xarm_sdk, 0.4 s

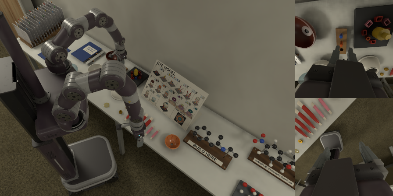R 345 -301 206, 0 0 -100, 0 -100 0, 94. L 464 372 97, -1 0 -100, 24 -97 0, 28. Base. Camera 162 -811 1275, 25 55 -80, 93 -37 4
right.set_servo_cartesian([345.2, -301.5, 205.7, -180.0, 0.1, 0.0])
right.set_gripper_position(850)
left.set_servo_cartesian([464.4, 371.5, 96.8, 179.8, 0.6, 13.9])
left.set_gripper_position(254)
base.move(0.0, 0.0, 0.0)

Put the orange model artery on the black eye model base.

right.set_servo_cartesian([345.3, -301.7, 205.6, -180.0, 0.1, 0.0])
left.set_servo_cartesian([454.9, 380.6, 92.8, 180.1, 0.6, 13.9])
base.move(0.0, -0.1, 0.0)
